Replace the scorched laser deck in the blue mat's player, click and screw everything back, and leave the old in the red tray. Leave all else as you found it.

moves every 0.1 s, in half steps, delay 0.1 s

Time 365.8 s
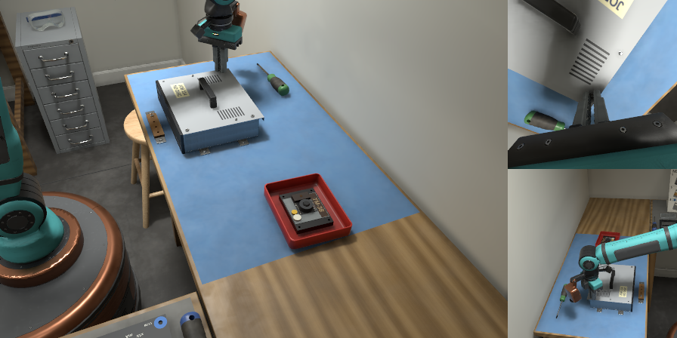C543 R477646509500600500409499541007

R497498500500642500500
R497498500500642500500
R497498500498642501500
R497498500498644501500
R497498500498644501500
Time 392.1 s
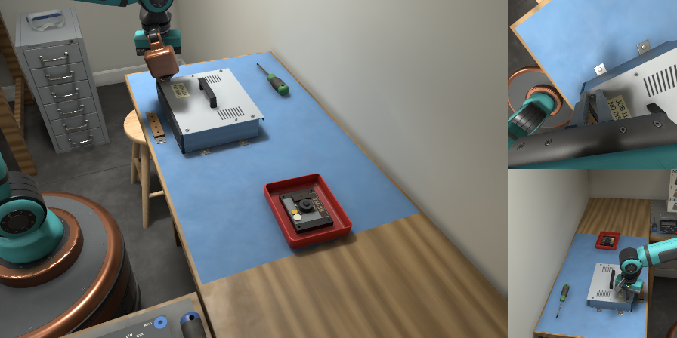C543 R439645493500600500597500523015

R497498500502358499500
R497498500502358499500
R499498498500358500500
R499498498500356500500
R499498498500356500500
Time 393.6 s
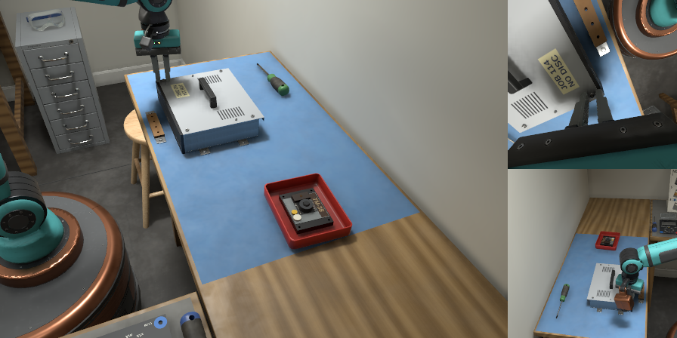C543 R439645493500600500403500476015

R499498498500358500500
R499498498500356500500
R499498498499356498500
R500500500498356501500
R497500500500366500500
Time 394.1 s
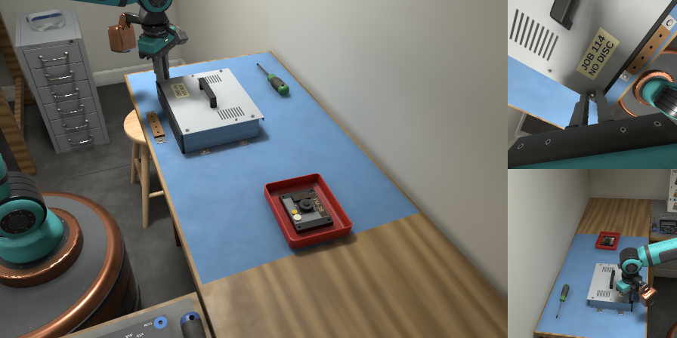C543 R439645493500600500472500404015

R497500500500404500500
hold
hold
hold
R500498500500500500500
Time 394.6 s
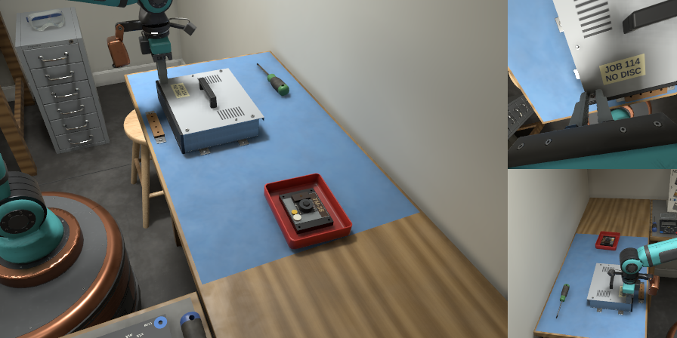C543 R439646493500600500534500406015

hold
hold
R499498498500546500485
R499498498500592500500
R499498498500630500500
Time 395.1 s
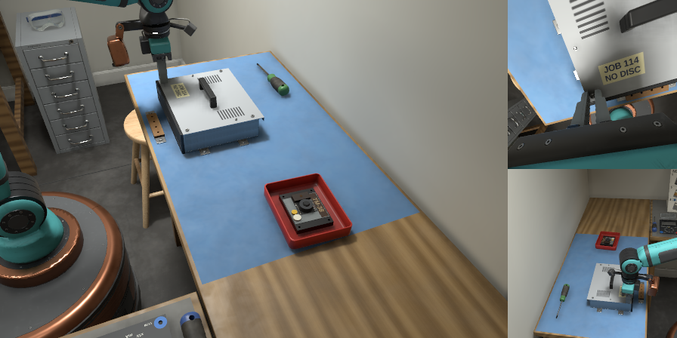C543 R439646493500600500523500403008

R497498500500640500500
R497498500500644500500
R497498500500644500500
R497498500500644500500
R497498500500642500500
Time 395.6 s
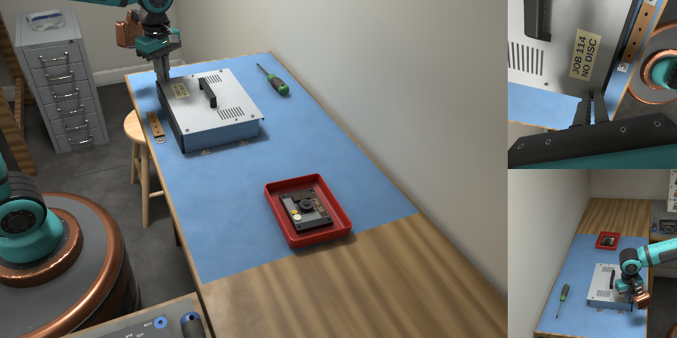C543 R439646493500600500429500430008

R497498500500642500500
R497498500502642499500
R498498501502644499500
R498498501502644499500
R498498501500644500500
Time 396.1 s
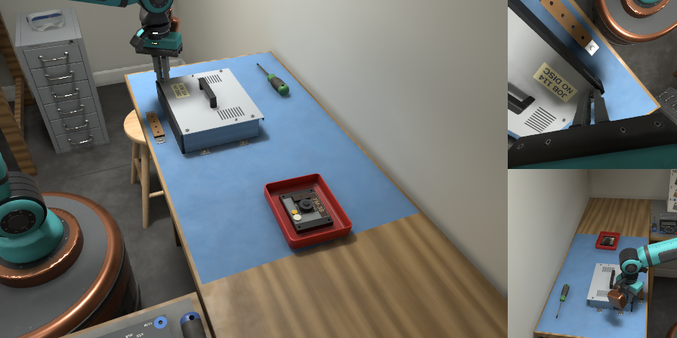C543 R439646493500600500404500527008

R498498501500642500500
R498498501500642500500
R498498501500642497500
R498498501499642498500
R498498501500644500500
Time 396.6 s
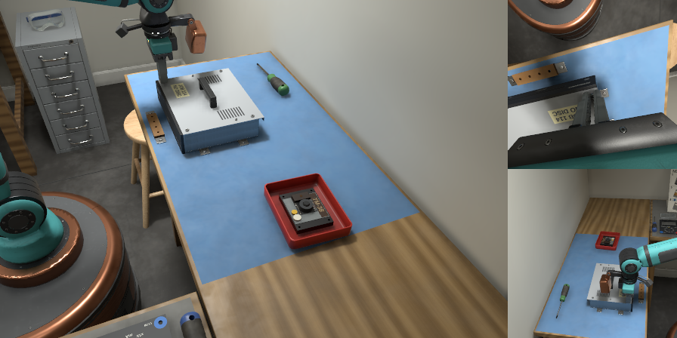C543 R439646493500600500475500597008

R498498501500644500500
R499498498500644500500
R499498498500642500500
R499498498500642500500
R497498500500642500500
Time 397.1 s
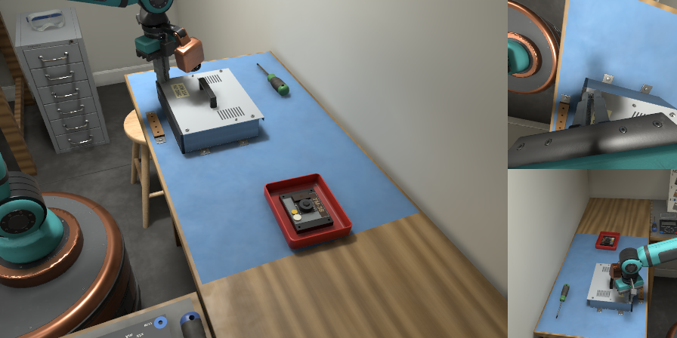C543 R439646493500600500571500570008

R497498500500644500500
R497498500500644500500
R497498500498644501500
R497498500498642501500
R497498500500634500500
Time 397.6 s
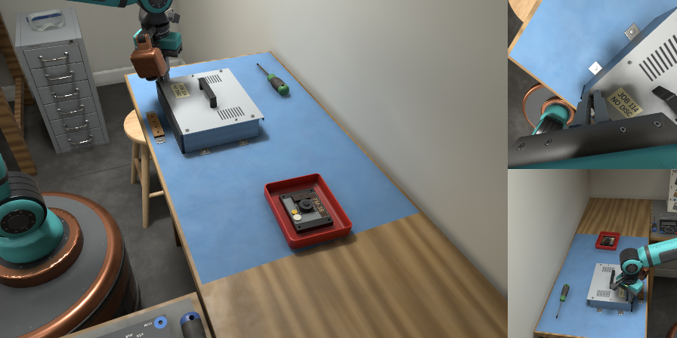C543 R439646493501600500596500473008

R497498500500596500500
R497498500501552502500
hold
hold
hold
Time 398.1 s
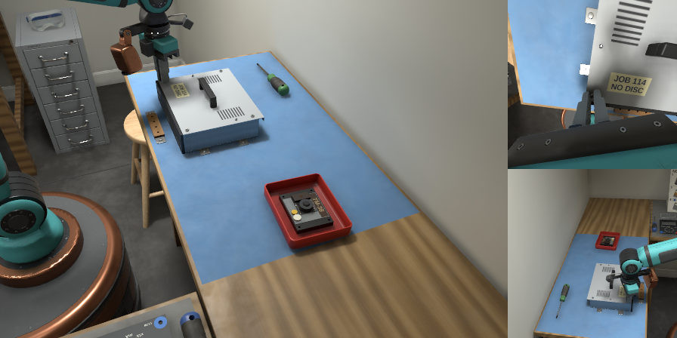C543 R439646493500600500569500428008

R497498500500452500510
R497498500500406500507
R497496500500370500500
R499496498500360500500
R500496500500358500500
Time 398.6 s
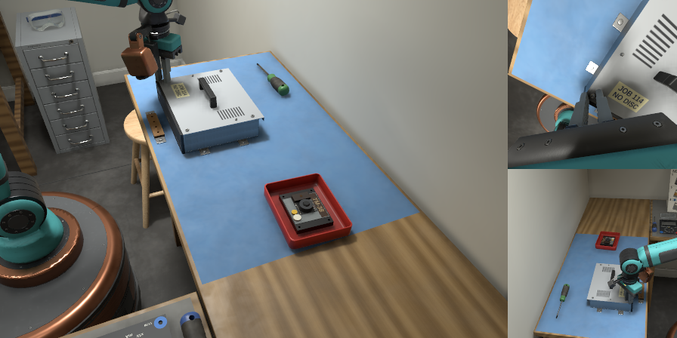C543 R439646493500600500592500462015

R499496498500356500500
R499498498500356500500
R499498498500356500500
R497498500502356499500
R497498500502358499500
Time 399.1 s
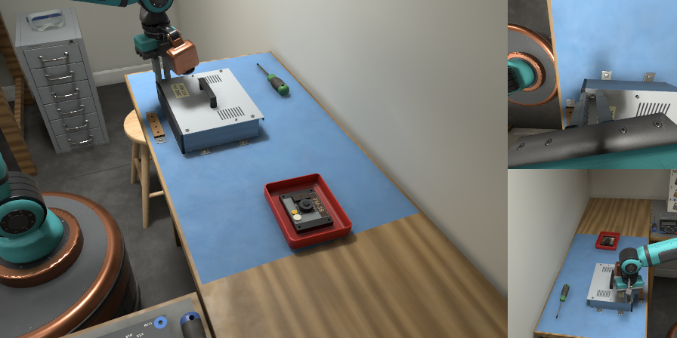C543 R439645493500600500572501569015

R497498500502358499500
R499498498500358500500
R499498498500356500500
R499498498500356500500
R499498498502356499500
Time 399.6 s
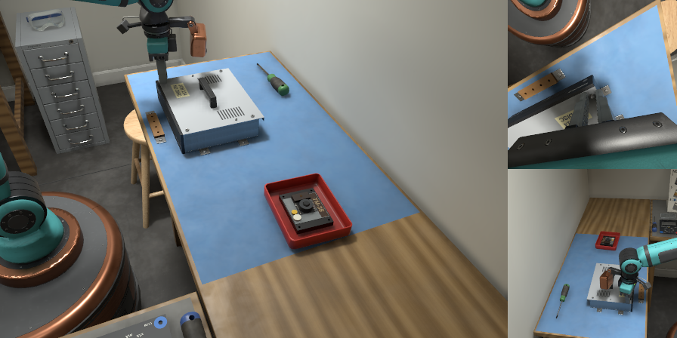C543 R439645493500600500477500597015

R499498498502358499500
R499498498500358500500
R499498498500358500500
R500498500500356500500
R499498498500356500500
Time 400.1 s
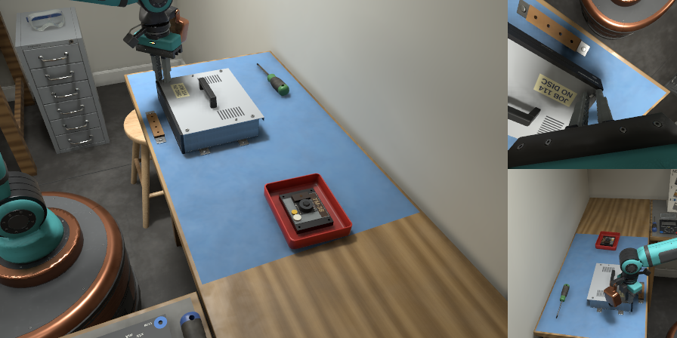C543 R439645493500600500408500538015

R497498500500358500500
R497498500500358500500
R500498500500358500500
R500498500500356500500
R499498498498356501500
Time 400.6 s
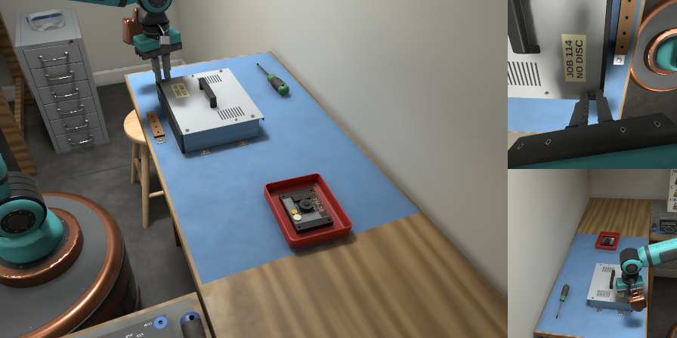C543 R439645493501600500427500431015

R499498498498358501500
R499498498498358501500
R499500498500366500500
R497500500500404500500
R497500500500448500500
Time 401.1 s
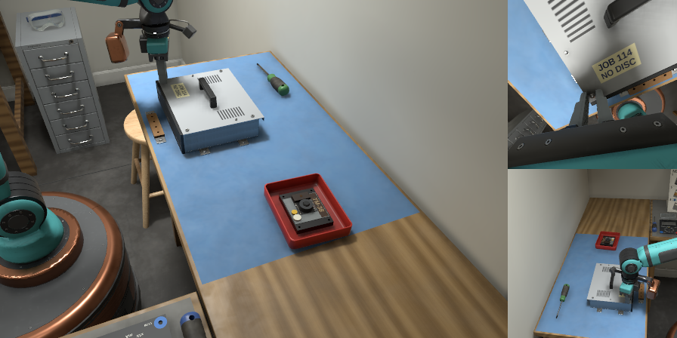C543 R439646493500600500521500402015

hold
hold
hold
hold
R499498498500546500485
R499498498500594500500
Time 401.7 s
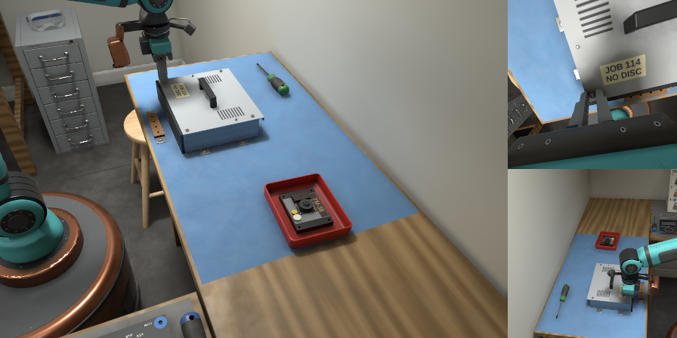C543 R439646493500600500534500406015

R500498500500630500500
R500498500500640500500
R499498498500642500500
R499498498500644500500
R499498498502644499500
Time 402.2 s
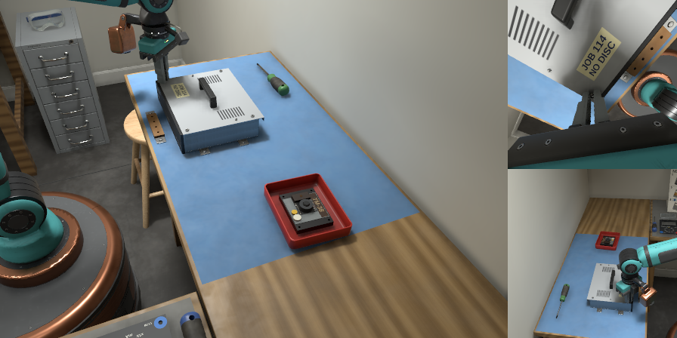C543 R439646493500600499454499411008

R499498498502644499500
R497498500500642497500
R497498500499642498500
R497498500500642500500
R497498500500644500500
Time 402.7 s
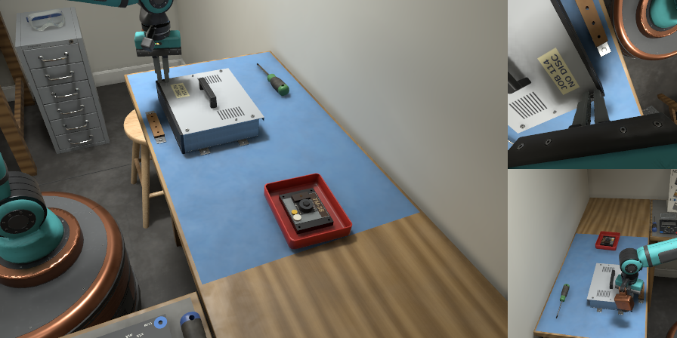C543 R439646493500600500401500485008

R497498500500644500500
R497498500500644500500
R497498500500642500500
R497498500500642500500
R497498500500642500500
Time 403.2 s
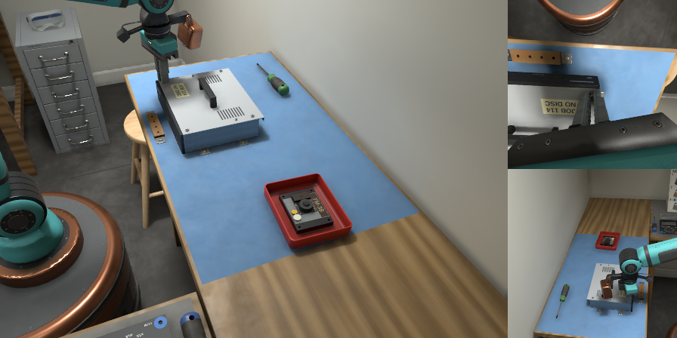C543 R439646493499600500446500584008

R497498500500644500500
R497498500500644500500
R497498500500644500500
R497498500500642500500
R497498500500642500500
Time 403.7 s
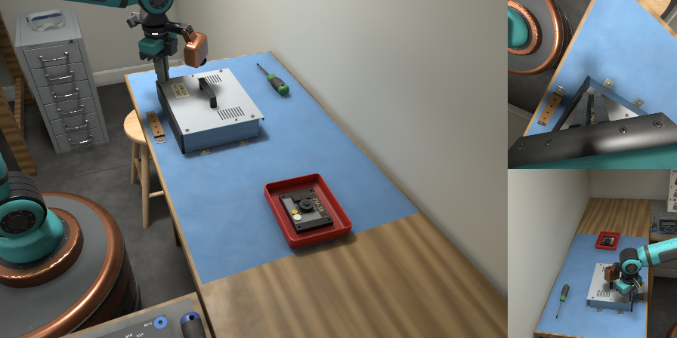C543 R439646493500600501546500589008

R497498500500642500500
R497498500500644500500
R498498501500644500500
R498498501500644500500
R498498501500642500500
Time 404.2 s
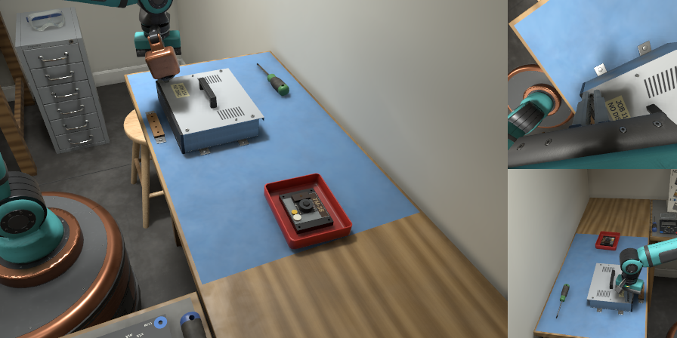C543 R439646493500600500600500504008

R498498501500636500500
R498498501500596500500
R498498501500552500500
hold
hold
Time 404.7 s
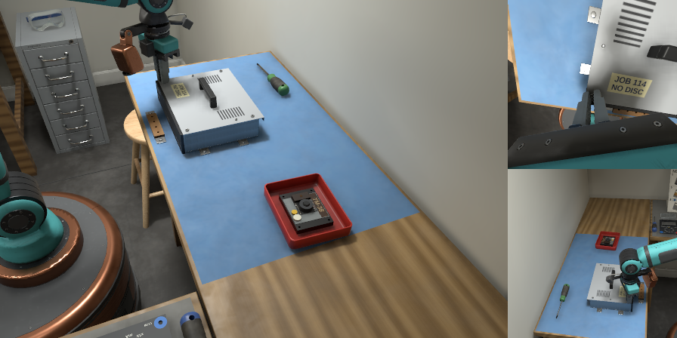C543 R439646493500600499571499429008

hold
hold
R498498501502452499510
R498496501503406500507
R498496501503368500500
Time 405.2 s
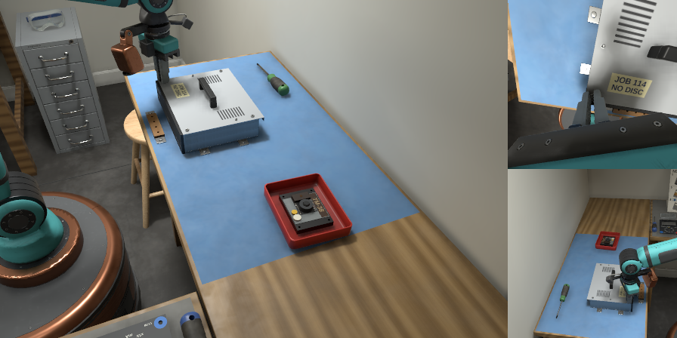C543 R439646493500600499572499431008

R499496498500358500500
R499496498500356500500
R499496498500358500500
R499496498500358500500
R499498498502358499500
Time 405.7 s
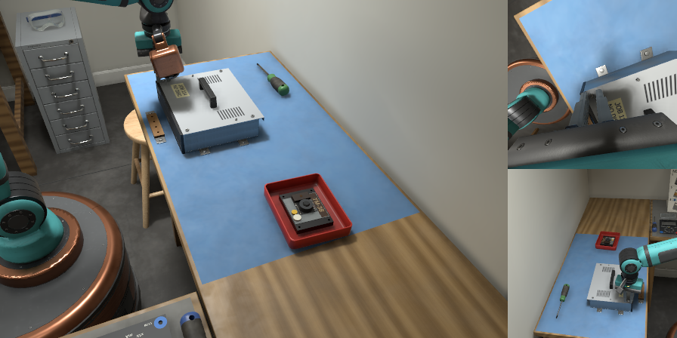C543 R439645493499600500594501533015

R497498500502356499500
R497498500502356499500
R497498500500356500500
R499498498500358500500
R499498498500358500500
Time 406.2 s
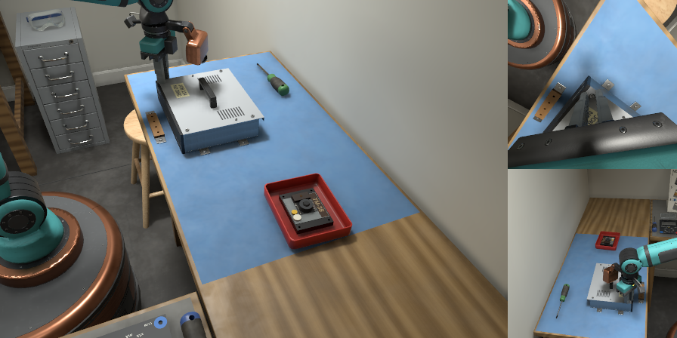C543 R439645493500600500518500598015

R499498498502358499500
R499498498502356499500
R499498498502356499500
R499498498500358500500
R499498498500358500500
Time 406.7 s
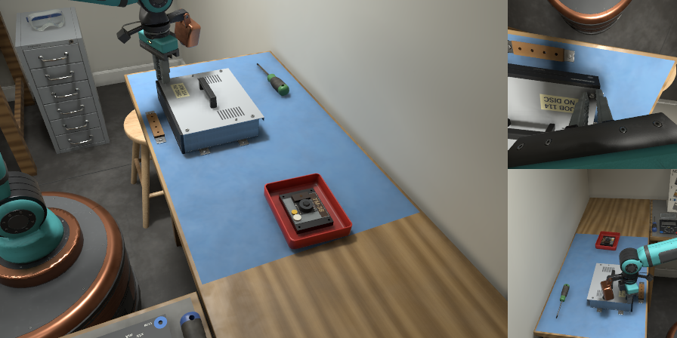C543 R439645493500600500424500565015

R499498498500358500500
R499498498500356500500
R497498500500356500500
R497498500500358500500
R498498501500358500500
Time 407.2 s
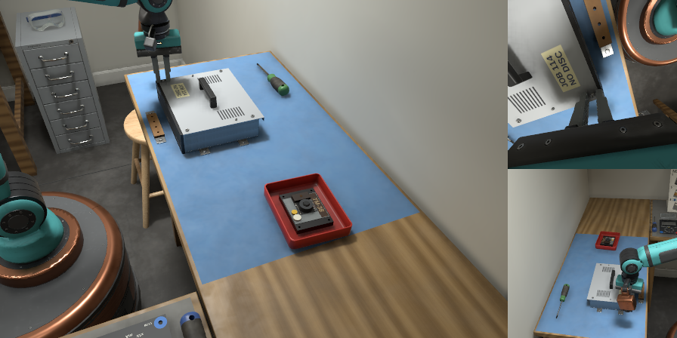C543 R439646493500600500406500466015

R500498500498358501500
R500498500498356501500
R499498498498356501500
R499500498500356500500
R499500498500366500500
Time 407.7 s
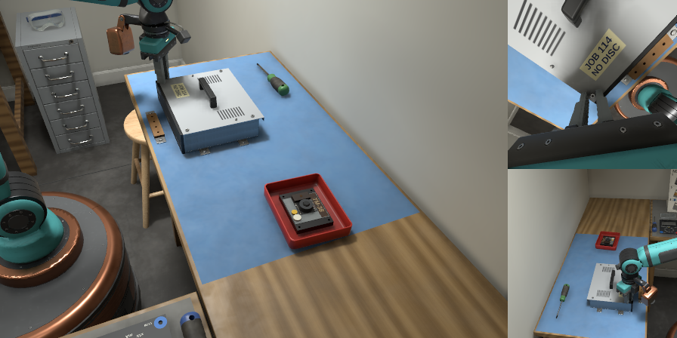C543 R439646493500600500482500402015

R499500498500404500500
hold
hold
R497498500500496500500
hold
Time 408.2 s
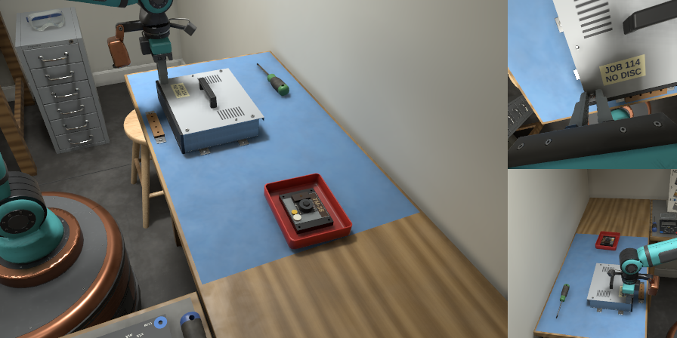C543 R439646493500600500534500406015

hold
hold
R499498498500548500485
R499498498500594500500
R500498500500630500500
R500498500500640500500
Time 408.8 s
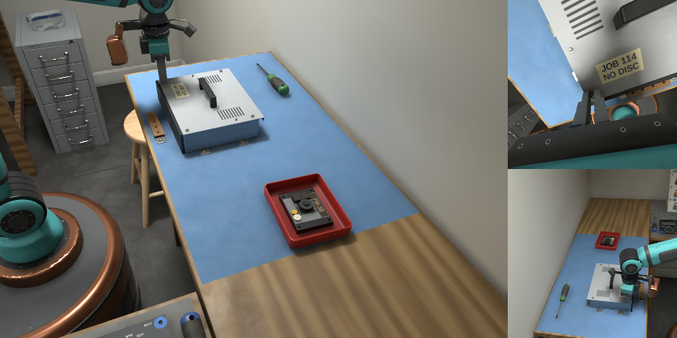C543 R439646493500600500523500403008

R500498500500642500500
R499498498500644500500
R499498498500644500500
R499498498502644499500
R499498498502642499500
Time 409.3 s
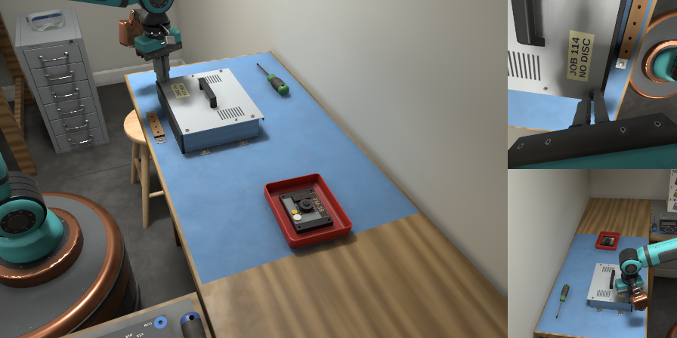C543 R439646493500600499429499430008

R499498498499642498500
R499498498500642500500
R497498500500644500500
R497498500500644500500
R497498500499644498500
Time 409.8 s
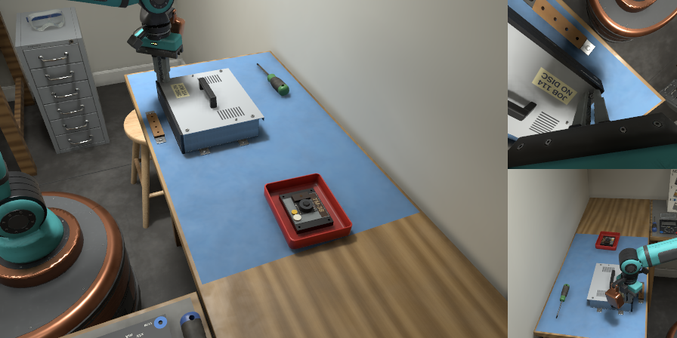C543 R439646493499600500404499526008

R497498500499642498500
R497498500499642498500
R497498500500642500500
R497498500500644500500
R497498500500644500500
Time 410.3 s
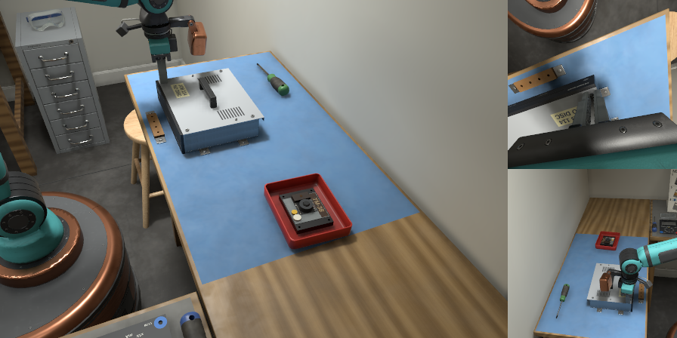C543 R439646493500600500485500599008

R497498500500644500500
R497498500500642500500
R497498500500642500500
R497498500500642500500
R497498500500642500500
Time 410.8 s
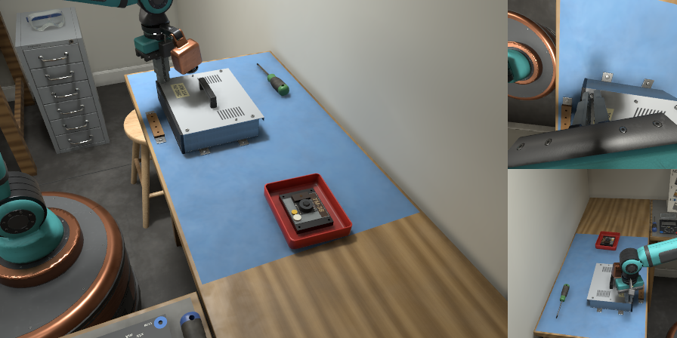C543 R439646493500600500578500562007

R498498501501644502500
R498498501501644502500
R498498501501644502500
R498498501500634500500
R498498501500596500500
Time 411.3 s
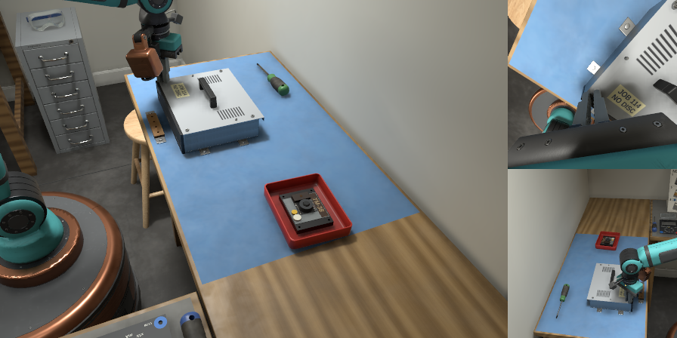C543 R439646493500600500593500463007

R498498501500552500500
hold
hold
hold
hold
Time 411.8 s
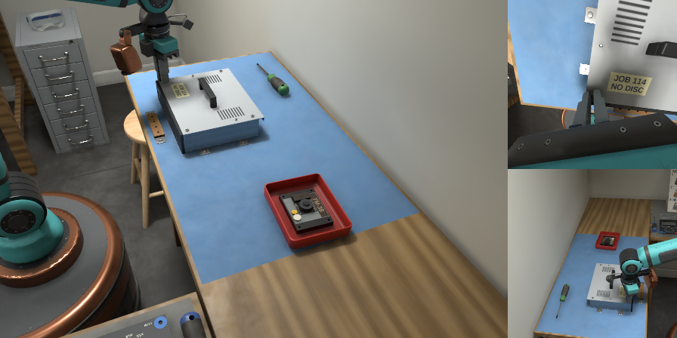C543 R439646493500600499569499428007

R498498501502452499510
R498498501502406499508
R499498498500368500500
R499496498500358500500
R499496498500356500500
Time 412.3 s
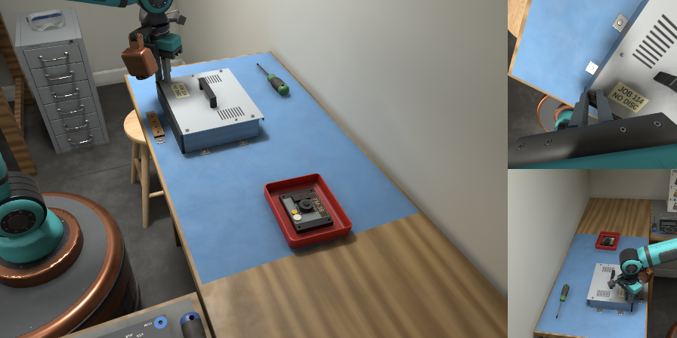C543 R439646493500600500596500471015

R497496500500358500500
R497496500500358500500
R499498498500358500500
R499498498500356500500
R499498498502356499500
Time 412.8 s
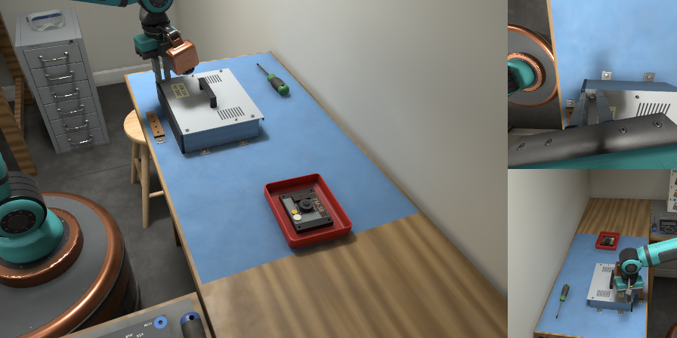C543 R439646493500600500573500569015

R497498500502356499500
R497498500502358499500
R499498498500358500500
R499498498500358500500
R499498498500356500500
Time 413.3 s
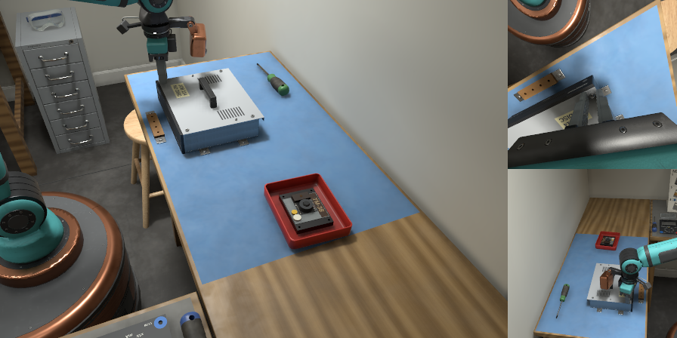C543 R439646493500600500477500597015

R499498498500356500500
R499498498500356500500
R499498498500358500500
R499498498501358502500
R499498498501358502500
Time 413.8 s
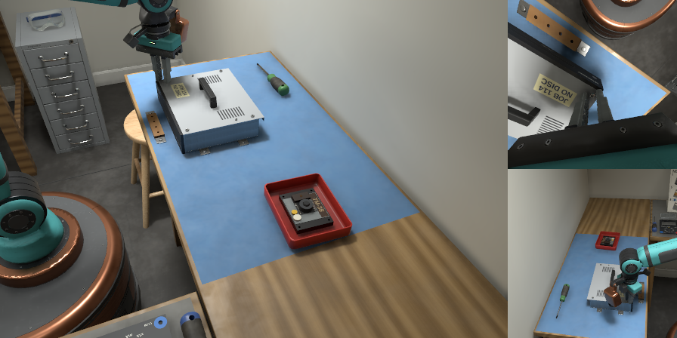C543 R439646493500600499408500538015

R500498500501358502500
R498498501500356500500
R497498500500356500500
R497498500500356500500
R499498498500358500500
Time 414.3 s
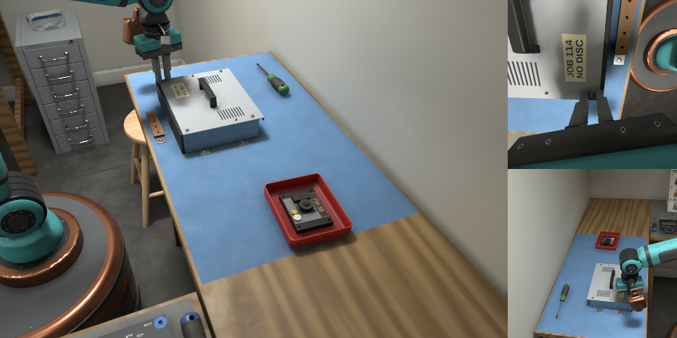C543 R439646493500600500428500431015

R499498498500358500500
R499500498500358500500
R499500498500364500500
R500500500500404500500
R500498500500448500500
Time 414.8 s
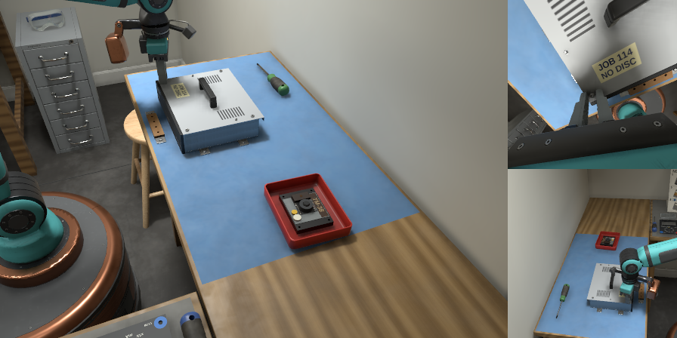C543 R439646493500600500521500402015

hold
hold
hold
hold
R497498500500546500485
R497498500500590500500
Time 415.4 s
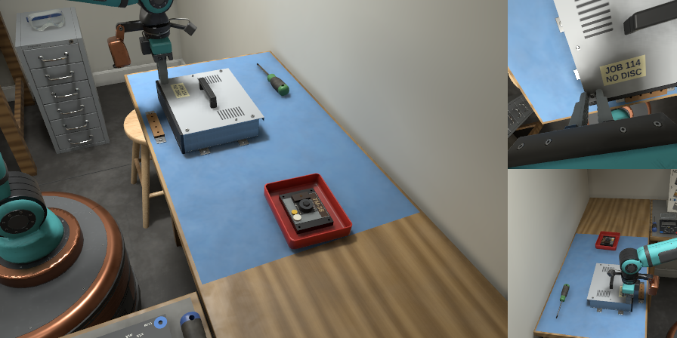C543 R439646493500600500534500406015

R497498500500624500500
R497498500500634500500
R497498500500638500500
R497498500500638500500
R497498500500638500500
